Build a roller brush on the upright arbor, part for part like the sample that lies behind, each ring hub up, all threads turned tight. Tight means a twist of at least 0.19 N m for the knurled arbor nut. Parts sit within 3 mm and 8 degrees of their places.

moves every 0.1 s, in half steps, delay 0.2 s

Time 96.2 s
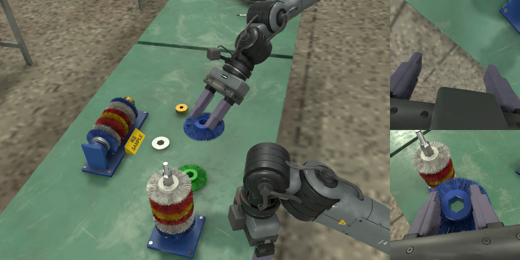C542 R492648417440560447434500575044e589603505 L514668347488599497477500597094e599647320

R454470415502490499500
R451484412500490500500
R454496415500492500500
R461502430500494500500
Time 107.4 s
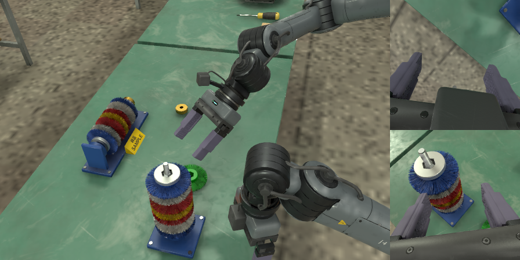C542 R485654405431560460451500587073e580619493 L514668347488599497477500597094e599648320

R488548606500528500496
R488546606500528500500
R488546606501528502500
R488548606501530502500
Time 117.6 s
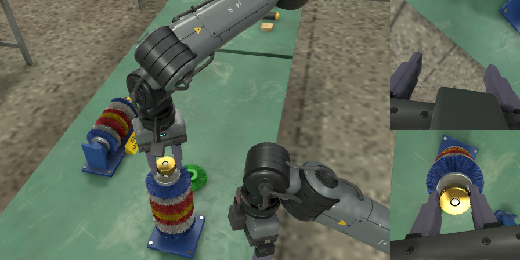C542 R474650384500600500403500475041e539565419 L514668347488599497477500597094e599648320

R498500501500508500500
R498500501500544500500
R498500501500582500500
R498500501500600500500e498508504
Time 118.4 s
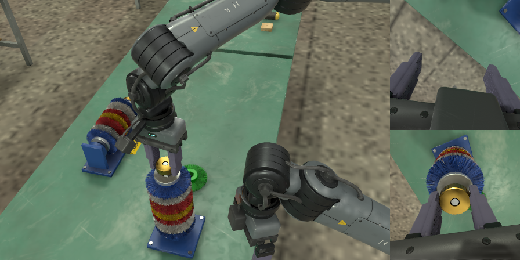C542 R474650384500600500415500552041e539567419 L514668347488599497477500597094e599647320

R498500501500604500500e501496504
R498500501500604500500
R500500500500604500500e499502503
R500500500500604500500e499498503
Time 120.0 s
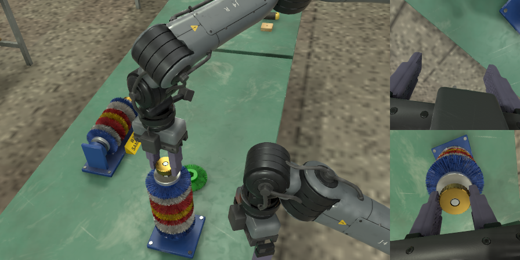C542 R474650384500600500585500448041e538567419 L514669347488599497477500597094e599647320

R498502501500604500500e501500497
R498502501500604500500
R498502501500596500500e499504496
R498502501500560500500
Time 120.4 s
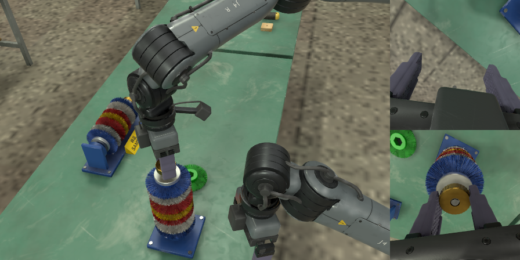C542 R474650384500600500523500403041e538567419 L514668347488599497477500597094e599648320

R498502501500522500500
hold
hold
R498502501500498500512
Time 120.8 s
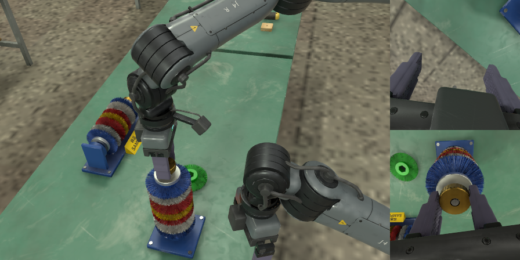C542 R474650384500600500486500401041e538568419 L514669347488599497477500597094e599647320

hold
hold
hold
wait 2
R502500499500492500500
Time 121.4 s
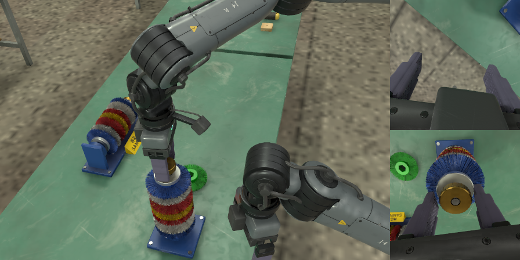C542 R474651385500600500486500401053e538568419 L514668347488599497477500597094e599647320

R502500499500458500500
R500500500500418500500
R500500500500400500500
R499498498500398500500e505476497
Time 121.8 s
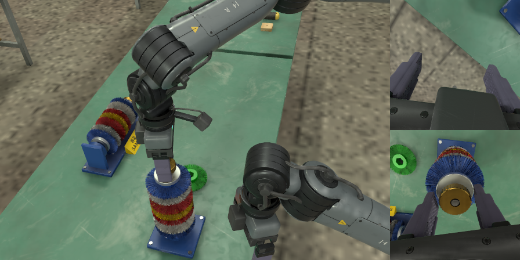C542 R474651385500600500509500400053e538567419 L514668347488599497477500597094e599647320

R500500500500398500500
R500500500500398500500e502494499
R500500500500398500500
R500500500500398500500e499504498
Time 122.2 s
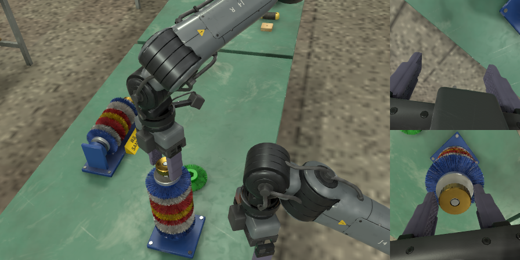C542 R474651385500600500576500435053e539563419 L514668347488599497477500597094e599648320

R500498500500396500500
R500502500500398500500e500500500
R500500500500398500500e500502500
R500500500500398500500e499506498
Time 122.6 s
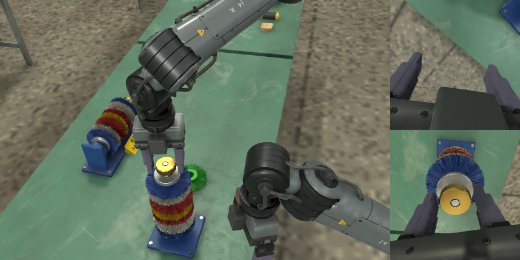C542 R474651385500600500600500507053e539563419 L514668347488599497477500597094e599647320

R500498500500396500500
R500500500500398500500e500500500
R500500500500398500500e499504503
R500502500500398500500e499504503
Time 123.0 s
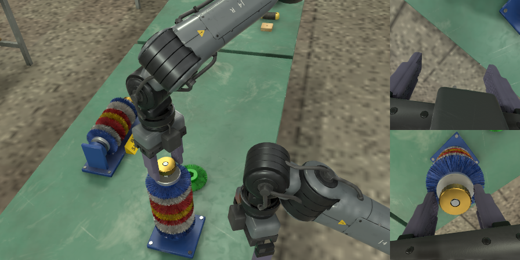C542 R474651385500600500566500575053e539562419 L514668347488599497477500597094e599648320

R500500500500396500500e500500500
R500500500500396500500e500500500
R500500500500398500500e500500500
R500500500500398500500e501498504
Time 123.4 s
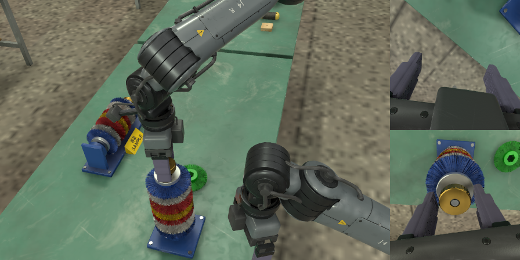C542 R474651384500600500494500600053e539563419 L514668347488599497477500597094e599648320

R498498501500398500500e501496502
R498500501500398500500e500500500
R499500498500398500500e500502500
R500500500500396500500e499502503
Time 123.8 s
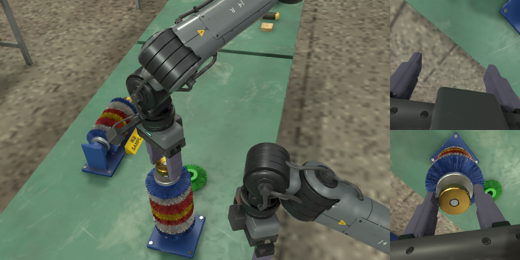C542 R474651385500600500426500568053e539563419 L514668347488599497477500597094e599648320

R500500500500396500500e499502503
R500500500500404500481
R500500500500436500500
R500500500500470500500e500500500
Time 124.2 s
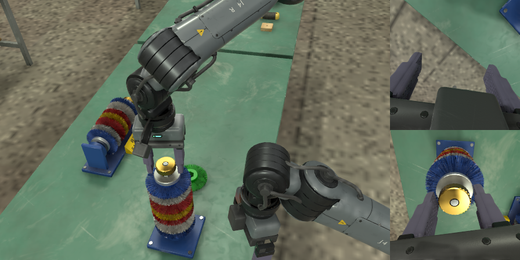C542 R474651385500600500400500497053e539563419 L514668347488599497477500597094e599648320

R500500500500490500500
hold
hold
R500500500500500500490
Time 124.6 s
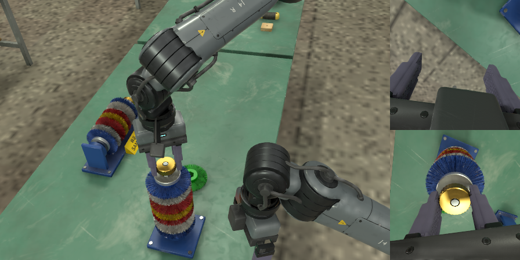C542 R474651385500600500403500475042e539562419 L514669347488599497477500597094e599648320

R500500500500500500490
R500500500500506500500
R499500498500544500500
R499500498500584500500
R499500498500600500500
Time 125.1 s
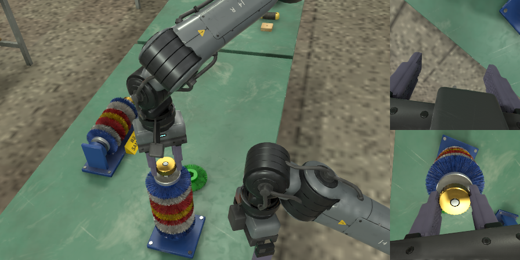C542 R474651385500600500402500481042e539562419 L514668347488599497477500597094e599648320

R499500498500604500500
R499500498500604500500
R497500499500604500500e498508501
R497500499500604500500e500500500
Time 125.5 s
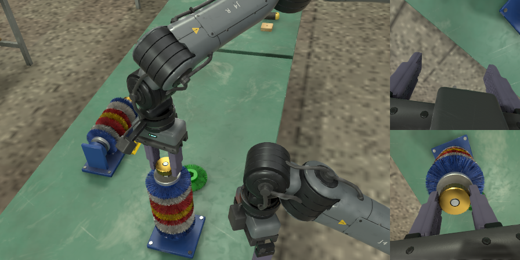C542 R474651385500600500415500552042e539567419 L514668347488599497477500597094e599648320

R497500499500604500500e500500500
R497500499500604500500e500500500
R497500499500604500500e500500500
R497500499500606500500e500500500
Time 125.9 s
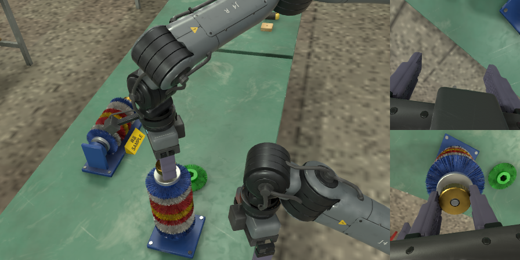C542 R474651385500600500476500597042e538568419 L514669347488599497477500597094e599648320

R498500501500606500500
R498500501500604500500e500500500
R498500501500604500500e501494502
R498500501500604500500
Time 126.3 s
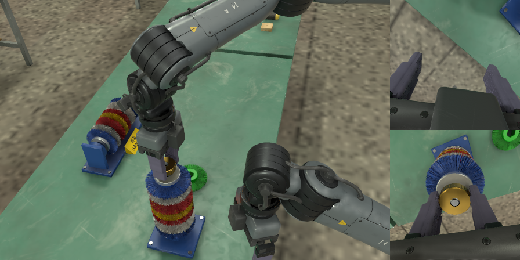C542 R474651384500600500553500585042e538568419 L514668347488599497477500597094e599647320

R498500501500604500500e500500500
R498500501500604500500e500496500
R498500501500604500500e500498500
R498500501500604500500e500500500
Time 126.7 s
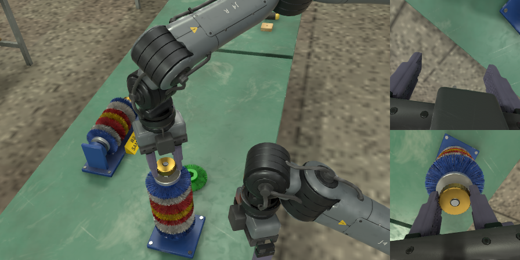C542 R474651384500600500597500523042e538568419 L514668347488599497477500597094e599648320

R498500501500604500500e500502500
R498500501500604500500e500502500
R498500501500604500500e500500500
R498500501500604500500e500500500
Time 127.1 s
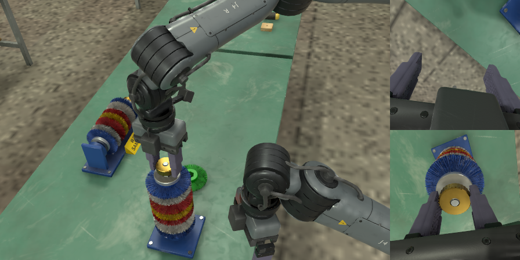C542 R474651384500600500585500447042e538568419 L514669347488599497477500597094e599647320

R500500500500604500500e500500500
R500500500500604500500e500500500
R500500500500596500500
R500500500500560500500
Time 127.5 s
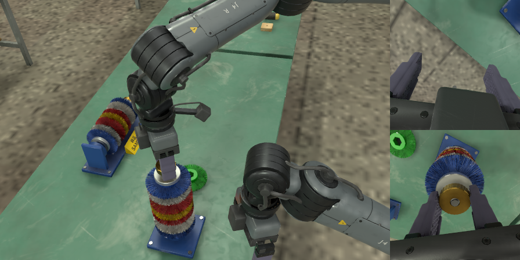C542 R474651384500600500523500403042e538568419 L514668347488599497477500597094e599647320

hold
hold
R500500500500500500500
R500500500500500500511
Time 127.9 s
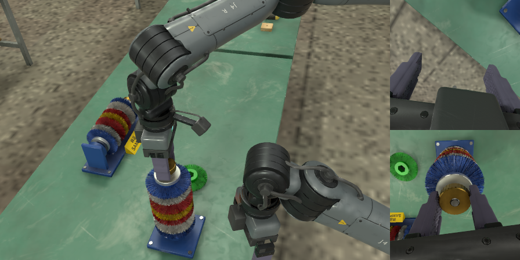C542 R474651384500600500487500401042e538569419 L514668347488599497477500597094e599647320

hold
hold
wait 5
R500500500500494500500
R500500500500458500500
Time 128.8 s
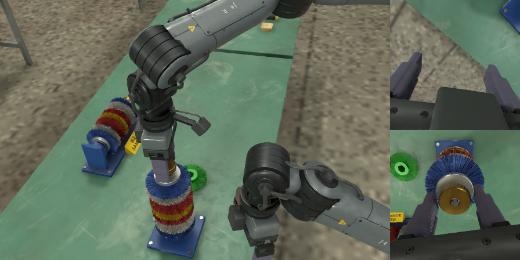C542 R474651384500600500487500401053e538569419 L514668347488599497477500597094e599647320

R500500500500418500500e504476502
R500498500500400500500
R501498502500398500500
R500500500500398500500
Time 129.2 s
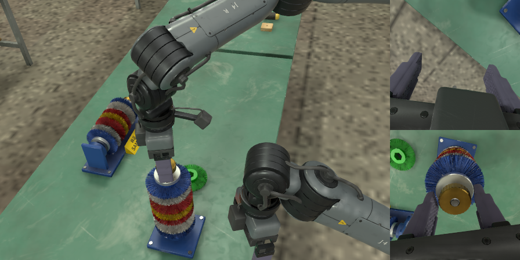C542 R474651384500600500518500402053e538567419 L514669347488599497477500597094e599648320

R500500500500398500500
R500500500500398500500e501498497
R500500500500398500500e499506498
R500502500500398500500e499504498
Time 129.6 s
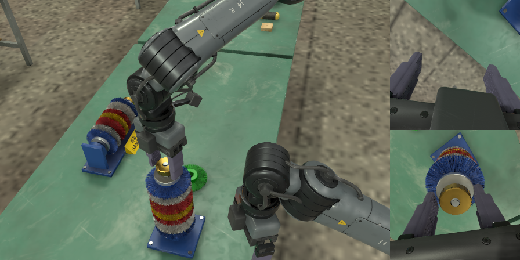C542 R474651385500600500582500443053e539562419 L514668347488599497477500597094e599648320

R500500500500398500500e499504498
R500500500500398500500
R500500500500396500500e500500500
R500498500500396500500
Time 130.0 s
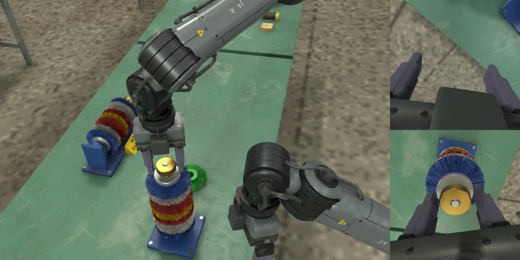C542 R474651385500600500599500516053e539563419 L514668347488599497477500597094e599647320

R500500500500398500500e500500500
R499500498500398500500e499504503
R500502500500398500500e499504503
R500500500500398500500e501496502
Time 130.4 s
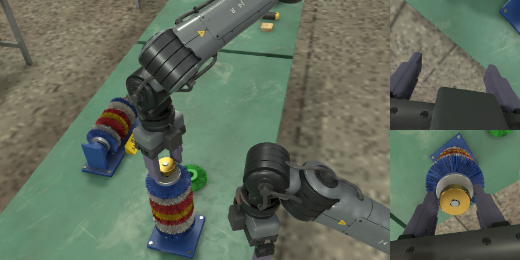C542 R474651385500600500559500581053e539563419 L514668347488599497477500597094e599647320

R500500500500398500500e500500500
R500498500500398500500e499504498
R500500500500396500500
R500500500500396500500e499502503
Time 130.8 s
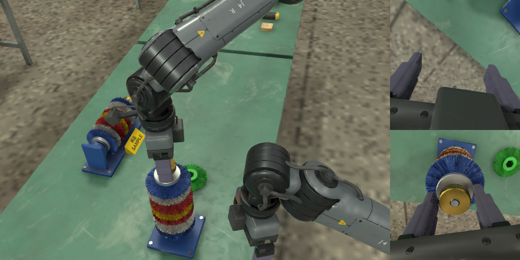C542 R474651385500600500485500599053e539563419 L514668347488599497477500597094e599648320

R500500500500398500500
R500500500500398500500e500500500
R500498500500398500500e500500500
R500502500500398500500e500500500
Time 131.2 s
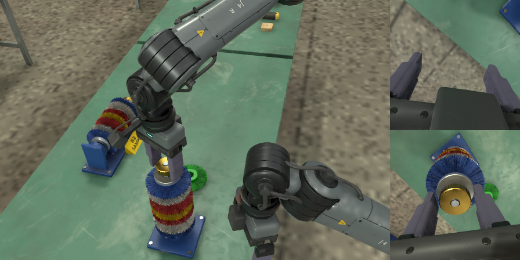C542 R474651385500600500420500560053e539563419 L514668347488599497477500597094e599648320

R500500500500404500481e500500500
R500500500500434500500
R498500501500468500500
hold
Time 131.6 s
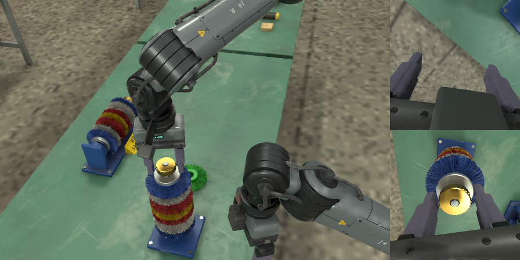C542 R474651384500600500401500489053e539563419 L514668347488599497477500597094e599648320

R500500500500498500500
hold
R499500498500500500490
R499500498500500500490
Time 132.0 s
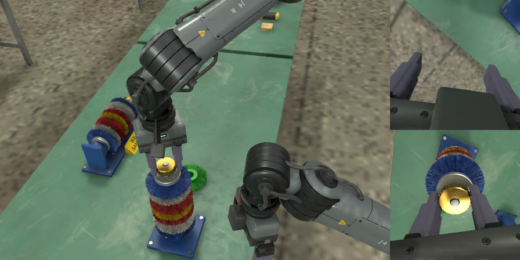C542 R474651385500600500403500475042e539562419 L514668347488599497477500597094e599648320

R499500498500508500500
R499500498500544500500
R499500498500582500500
R499500498500600500500
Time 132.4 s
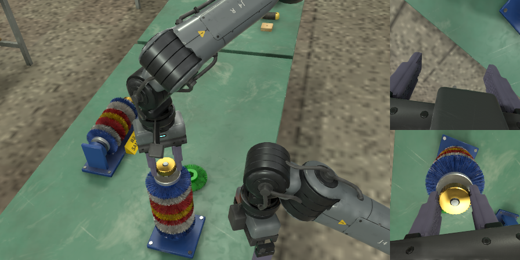C542 R474651385500600500402500481042e539563419 L514668347488599497477500597094e599648320

R499500498500606500500
R499500498500606500500
R499500498500606500500e498508501
R497500499498606501500
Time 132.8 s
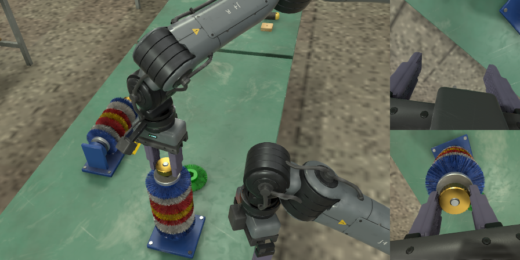C542 R474651385500600500415500552042e539567419 L514668347488599497477500597094e599648320

R497500499500604500500e500500500
R497500499500604500500e501492502
R497500499500604500500e501494502
R497500499500604500500
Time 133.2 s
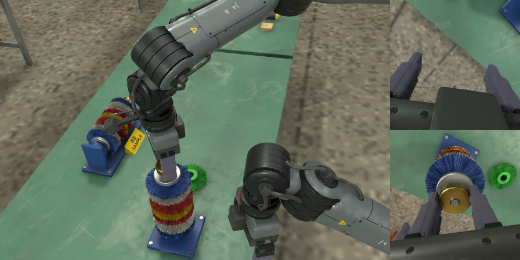C542 R474651385500600500476500597042e538568419 L514669347488599497477500597094e599648320

R497500499500606500500e499506498
R497500499500606500500e500498500
R497500502500604500500e501494502
R497500502500604500500
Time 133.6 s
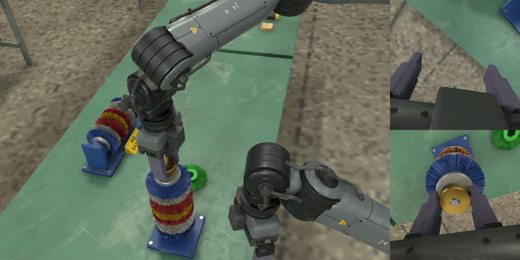C542 R474651384500600500552500585042e538568419 L514668347488599497477500597094e599648320

R497500502500604500500e499506498
R498500501500606500500e500498500
R498500501500604500500e500498500
R499500503500604500500e501500497
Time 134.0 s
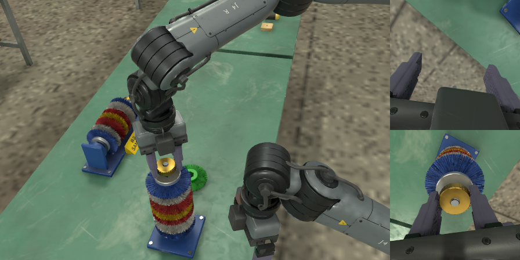C542 R474651384500600500597500523042e538568419 L514668347488599497477500597094e599648320

R499500503500604500500e501500497
R499500503500604500500e501500497
R499500503500604500500e501500497
R501500502500604500500e501500497
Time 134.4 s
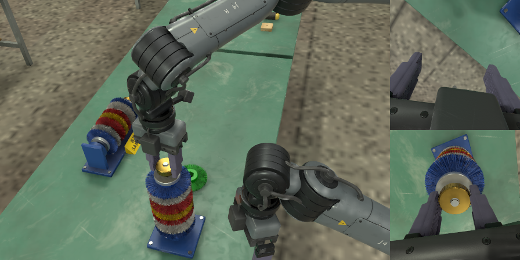C542 R474651384500600500585500448042e538568419 L514669347488599497477500597094e599648320

R501500502500604500500e501500497
R501500502500604500500e501500497
R501500502500596500500
R501500502500560500500
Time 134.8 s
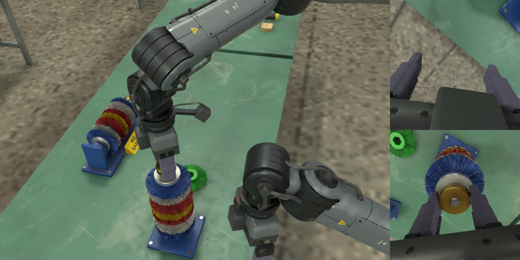C542 R474651384500600500523500403042e538568419 L514668347488599497477500597094e599648320

R500500500500522500500
hold
hold
R500500500499500498511
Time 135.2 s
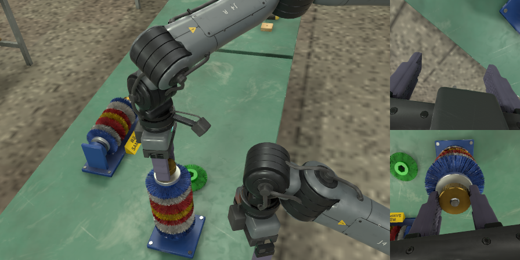C542 R474651385500600500486500401042e538569419 L514668347488599497477500597094e599648320

hold
R500500500500500500500
hold
hold
